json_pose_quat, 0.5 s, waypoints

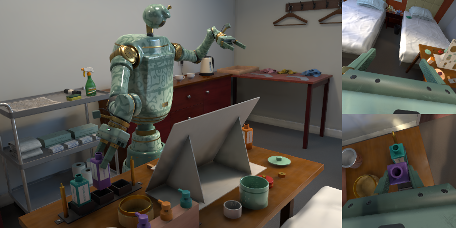R 384 -770 139, -16 -60 -79, -97 25 0, 43. L 458 350 430, 88 -26 -40, -28 -96 0, 110. Base. Camera 1044 -1397 534, -50 82 -27, 86 51 -4
{"right": {"position": [0.384, -0.770, 0.139], "rotation": [0.258, 0.580, -0.747, 0.199], "gripper": 0.043}, "left": {"position": [0.458, 0.350, 0.430], "rotation": [0.076, 0.829, -0.120, 0.540], "gripper": 0.110}, "base": [0.000, 0.000, 0.000]}

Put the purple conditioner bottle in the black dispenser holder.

{"right": {"position": [0.384, -0.770, 0.104], "gripper": 0.037}, "left": {"position": [0.457, 0.350, 0.430], "rotation": [0.076, 0.828, -0.121, 0.542]}}
